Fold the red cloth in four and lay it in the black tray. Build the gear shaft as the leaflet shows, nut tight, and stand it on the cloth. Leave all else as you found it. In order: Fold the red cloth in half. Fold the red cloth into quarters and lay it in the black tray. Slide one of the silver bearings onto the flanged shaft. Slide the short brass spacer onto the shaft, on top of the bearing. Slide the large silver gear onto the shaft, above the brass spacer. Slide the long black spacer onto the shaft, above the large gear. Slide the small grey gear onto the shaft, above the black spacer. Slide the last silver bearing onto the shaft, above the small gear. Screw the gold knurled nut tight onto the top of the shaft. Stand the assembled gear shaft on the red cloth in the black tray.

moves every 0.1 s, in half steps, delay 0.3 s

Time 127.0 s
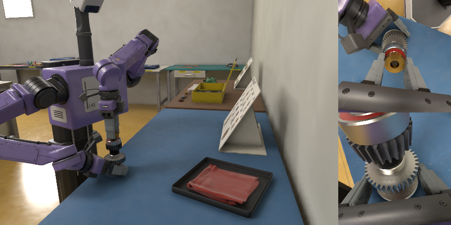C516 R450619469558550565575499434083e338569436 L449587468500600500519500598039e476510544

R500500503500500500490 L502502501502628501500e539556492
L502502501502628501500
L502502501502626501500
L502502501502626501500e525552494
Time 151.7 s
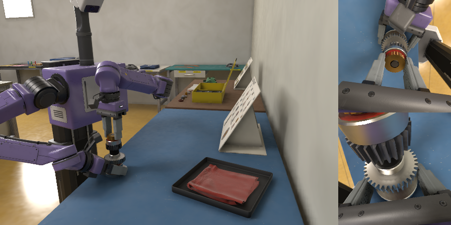C516 R450619469558550565575500434083e338569436 L449589468500600500417500556041e491557537

L499500502500476500500
L500500500498432499500
L500498500498392499500e510456507
L502498501498374499500
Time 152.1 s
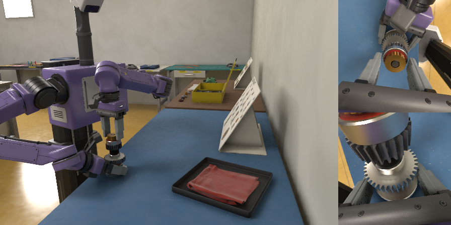C516 R450619469558550565575499434083e338569436 L449589468501600501417500555052e491556537

L500498503499370502500
L500498500499370502500e502446507
L500498500500370500500
L500500500500370500500e495450506
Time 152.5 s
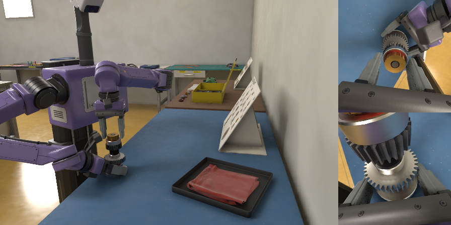C516 R450619469558550565575499434083e338569436 L449589468501600501400501494052e492549538

L502500501500370500500
L502500501500370500500e491450508
L500498503500370500500
L499498502500368500500e484450508
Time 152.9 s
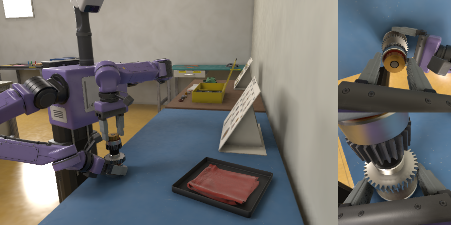C516 R450619469558550565575499434083e338569436 L449589468501600501436501423052e492539539

L500498500500368500500
L500500500500370500500e478452506
L500500500500370500500
L499500502500370500500e472452507
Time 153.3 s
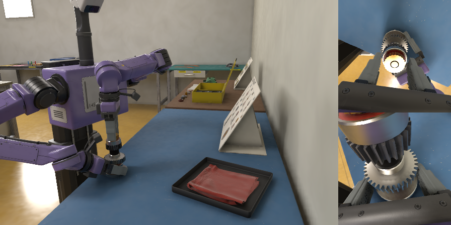C516 R450619469558550565575499434083e338569436 L449589468500600501513501401052e490529541

L502498501500370500500
L502498501500370500500e465456506
L502498501501370498500
L500500500500370500500e459460504
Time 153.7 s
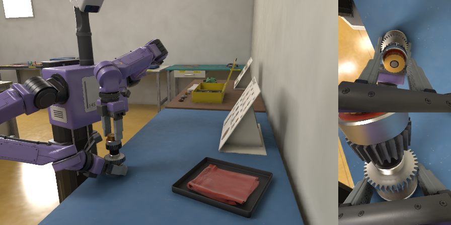C516 R450619469558550565575499434083e338569436 L449589468500600501582501442052e485520542

L500500500500370500500e472474504
L502500501498370499500e489488502
L500500503500370500500e496496502
L499498502500370500500e499498502
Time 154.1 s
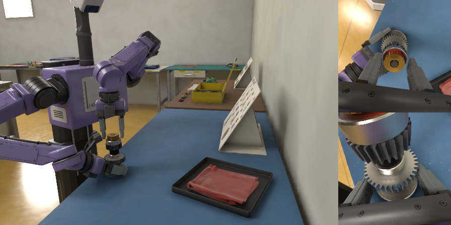C516 R450619469558550565575499434083e338569436 L449589467500600500598500521052e478511543

L500500500500370500500e500502500
L500500500500370500500e503502500
L500500500500394500500e500500500
L499502502500436500500
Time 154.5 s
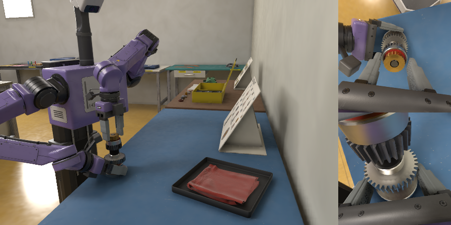C516 R450619469558550565575499434083e338569436 L449589468500600500552500586052e476510544

hold
hold
hold
L502500501500502500460
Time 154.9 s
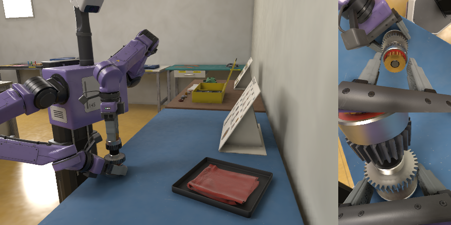C516 R450619469558550565575499434083e338569436 L449589468500600500496500600052e476510544

L502500501500500500460
L502500501500500500460
L500500500500500500490
L500500500500508500490
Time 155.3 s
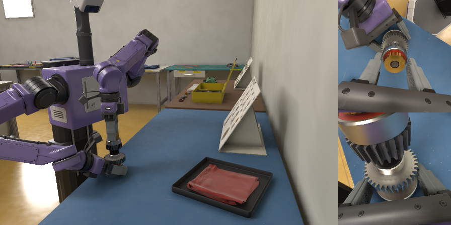C516 R450619469558550565575499434083e338569436 L449589468500600500496500600039e476510544

L500500500500546500490e520516497
L500500500500590500500
L500500500500620500500e544542495
L500500500500628500500
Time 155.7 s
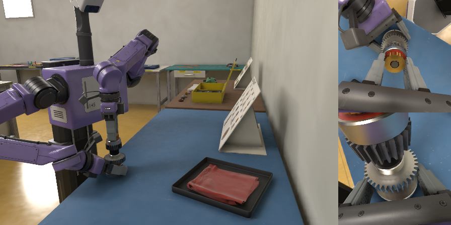C516 R450619469558550565575499434083e338569436 L449589468500600500499500600039e476510543

L500500500500630500500e542552494
L502500501500630503500
L502500501502630501500e535556494
L502498501502630501500
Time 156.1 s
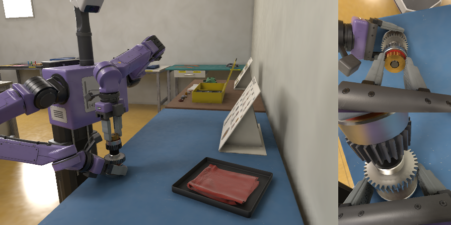C516 R450619469558550565575499434083e338569436 L449589468501600500565500576039e482516543

L502498501500632500500e526558492
L502498501500632500500
L502498501499630502500e519556492
L502498501502630501500
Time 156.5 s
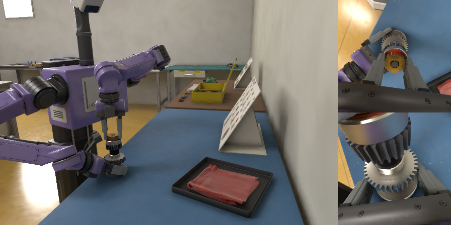C516 R450619469558550565575499434083e338569436 L449589468500600501600500504039e488525541

L502498501502630501500e510556493
L502498501500630500500
L502498501500630500500e505554494
L503498500500630500500e500554493
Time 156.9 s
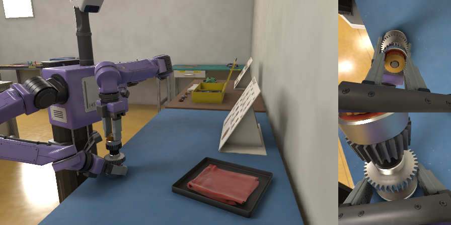C516 R450619469558550565575499433083e338569436 L449589468500600501571500429039e491535540

L503498500500632500500
L503498500502632501500e496554495
L502498501500632500500
L502498501500630500500
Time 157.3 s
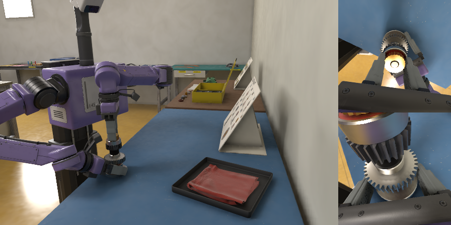C516 R450619469558550565575500433083e338569436 L449589468500600501497501400038e492545538

L502498501500630500500e495520496
L503498500500632500500e497510498
L503498500500634500500e498504499
L502498501500636500490e500502500
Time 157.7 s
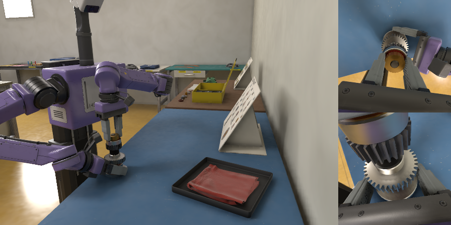C516 R451619469558550564574499433083e338569436 L449589468500600500425501434038e491554537

L500500503501634498490e500496500
L500500503501626498461e502492501
L502500501501588498500
L502500501501544498500
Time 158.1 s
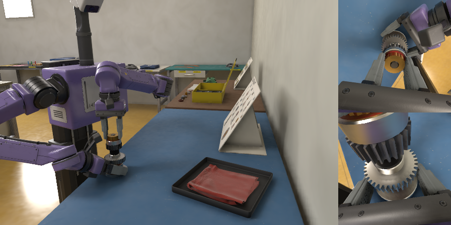C516 R451619469559550564574499433083e338569436 L449589467500600500400500509040e491556537

hold
hold
L500500500500504500500
hold
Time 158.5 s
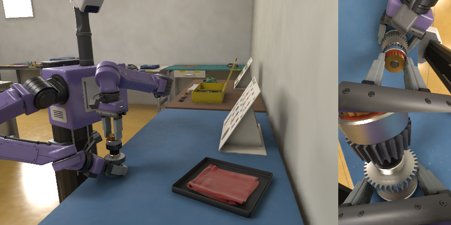C516 R451619469559550564574499433083e338569436 L449589468500600500416500554039e491555537

hold
R499500502500496500511 L500500500500504500523
hold
hold
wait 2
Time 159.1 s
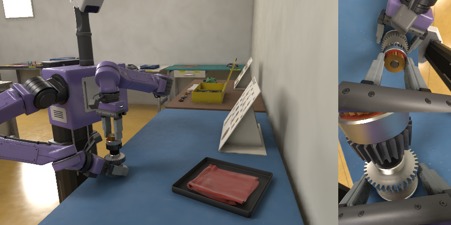C516 R451619470558550564574499433094e338569436 L449589468500600500416500555057e491555537

hold
hold
hold
R484492481e484498511 L502466501
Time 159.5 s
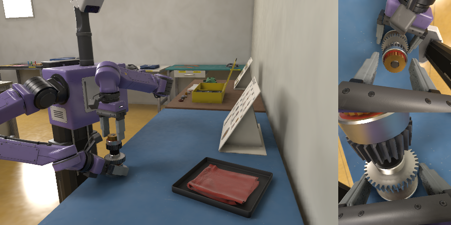C516 R451619470558550565575499434094e338569436 L449589468500600500417500556062e491555537

R466482462e465508529 L509436504500494500500
R447464440502500501500e449520547 L534414518500476500500
R441452435504500498500e451532555 L562420537500456500500
R456448449513500490500 L587430551500438500500
R477454475522500481500 L601444556500430500500
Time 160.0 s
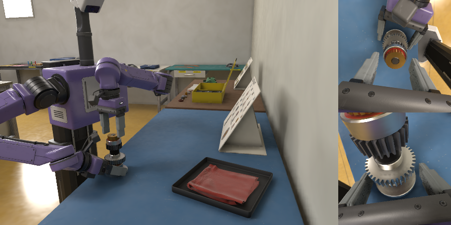C516 R448617467558550565575499434094e335569438 L450584468500600500417500555062e491551537

R496462495529500475500 L605464557500426500500
R503468502532500471500 L602484557502426501500
R505470506532498471500e505538516 L602510557503428500500
R505472506531500473472e507540518 L601530556503430500500e548502579
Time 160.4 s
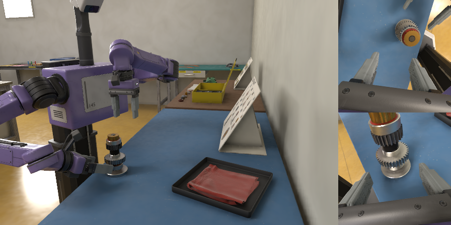C516 R440609457560542568575500434094e328575447 L463571475501600500403501525062e500539547

R505476506527500478500e508536516 L590540550501436498500e540514570
R504480505522500481500 L574538541500446500500e531516559
R502488504514500488500 L545526527500468500500
hold
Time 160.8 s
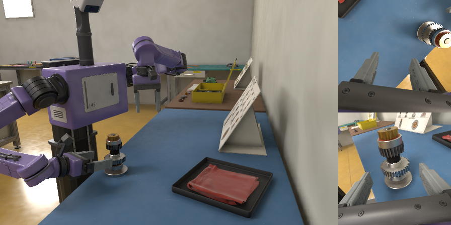C516 R440603458565517574575500434082e328581450 L481571486500600500402500479062e510534562

L503502502501498498500
hold
hold
L500500500
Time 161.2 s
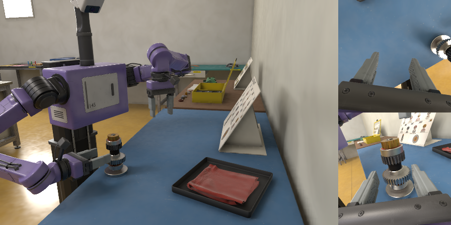C516 R441601459566504575575500434066e329585452 L491576491500600500410500456062e514537570

hold
hold
R515506516
R532512534501498498500
R544512548e524516488
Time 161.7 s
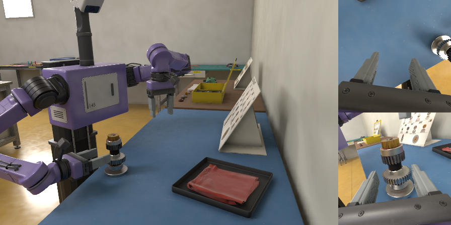C516 R441601459566504575575500434066e329585452 L492576491501600501410501456062e514536570

R544506548e523520493
R541502549e522518494
R537500543e520516493
R525500529e514510495
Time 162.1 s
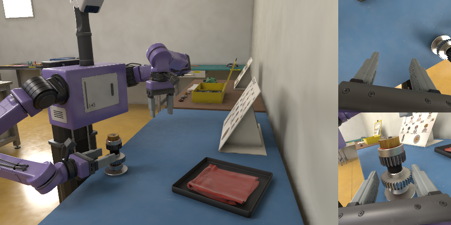C516 R445602463566503575575500434066e332587450 L491576491501600501410501456062e514536570

R512498514e507506498
hold
R500500500499500502460
R500500500499500502460
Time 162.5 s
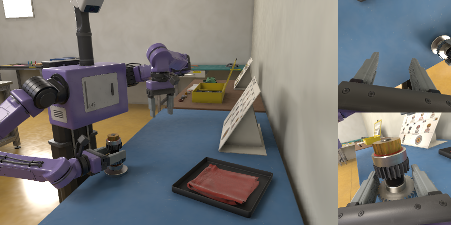C516 R452603471565503576576500435066e335590449 L491576491501600501410501456062e514536570

R500500500500500500460
R500500503500500500490
R500500503500500500490
R500500503500500500490
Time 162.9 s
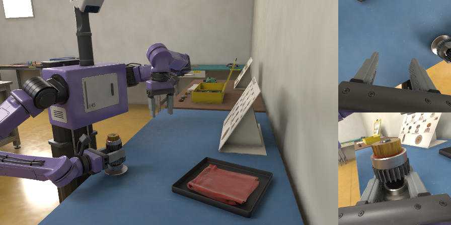C516 R453603471566504575575500434038e335589449 L491576491501600501410501456062e514536570

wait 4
Re500490493
Re501468476
Re503446460
Re508434453
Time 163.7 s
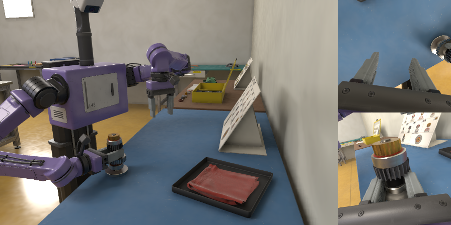C516 R452603471566504575575500434038e335589449 L491576491501600501410501456062e514536570

Re512432454
R502494501e513436460
R502478501
R503460500
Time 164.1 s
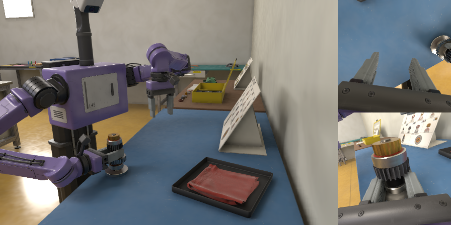C516 R453603472566503575575500434038e336582443 L491576491501600501410501456062e514536570

R504440498501502498500
R509424494501504496500
R516406489500508497500
R526396482500510497500e494488501
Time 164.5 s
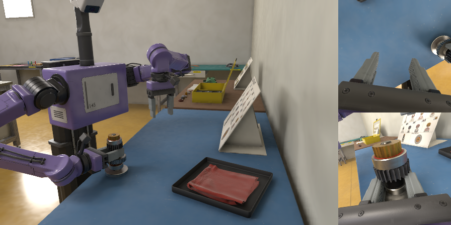C516 R453601471566505575575501434038e337572437 L492576491501600501410501456062e514536570

R538396476501512498500
R552410474502514497500
R566432472502514497500
R579456469500516497500e584350446
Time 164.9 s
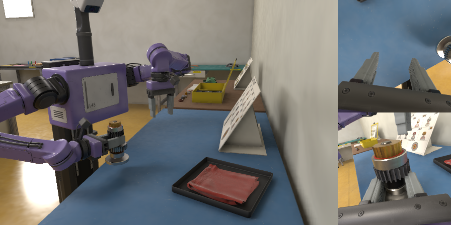C516 R456587469569505573573500431038e336567437 L492576491501600501410501456062e514536570

R591482466498518499500
R599502472498516499500
R603510477498514499500
R598510476498514499500
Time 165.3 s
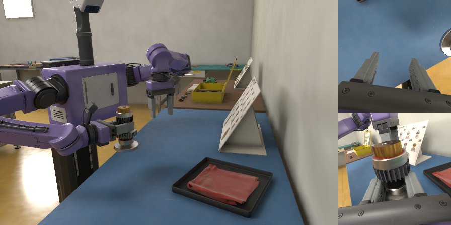C516 R466575464574503567567501426038e344552430 L492576491501600501410501456062e514536570

R597508475498514499500
R594506476500514497500
R595504474498514496500
R595502474498514496500
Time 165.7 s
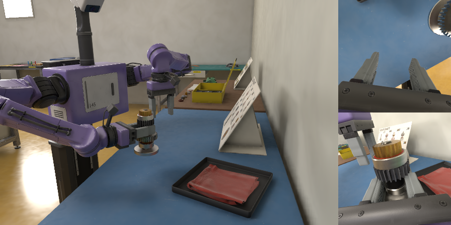C516 R485578459580504559559501420038e365538424 L492576491501600501410501456062e514536570

R596502472498514496500
R595502474500516497500
R595502474498516496500
R595500474498514496500
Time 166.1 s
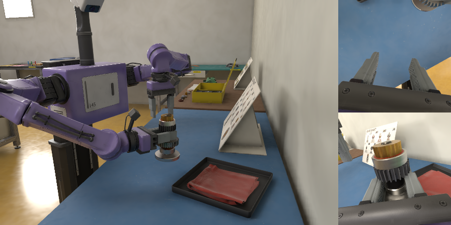C516 R503581455585504553553501415038e382539423 L492576491501600501410501456062e514536570

R595500474498514496500
R593498473498514496500
R593498473498514496500
R592496472498514496500
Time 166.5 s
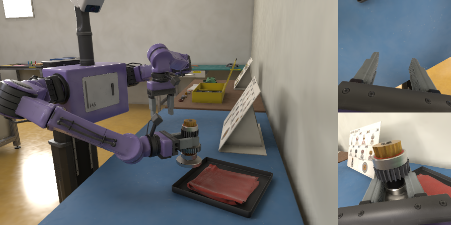C516 R521585450589505545545501411038e397543424 L492576491501600501410501456062e514536570

R587496475498514496500
R570492480498512496500
R540486487
R513480492
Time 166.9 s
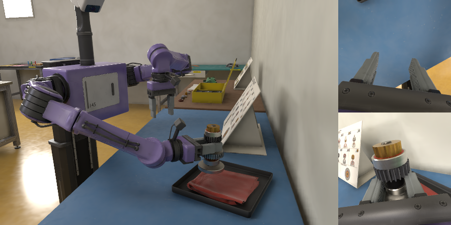C516 R539588445593505537537501407038e412548430 L492577491501600501410501456062e514536570

hold
L492496504
hold
hold
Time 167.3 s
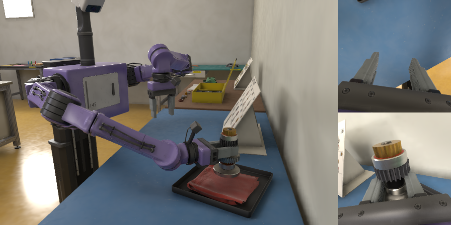C516 R549590443594505533533501405038e420552435 L492577491500600501410501456062e514536570

hold
R495482504
R494478505501500496500
R494478505
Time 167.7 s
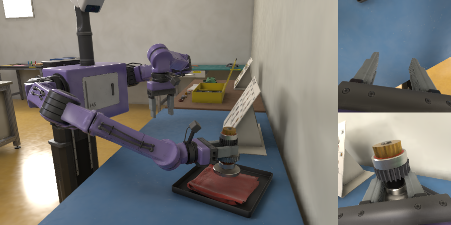C516 R549589442594505533533500405038e420552435 L492577491501600501410501456062e514536570

hold
hold
hold
R495506504
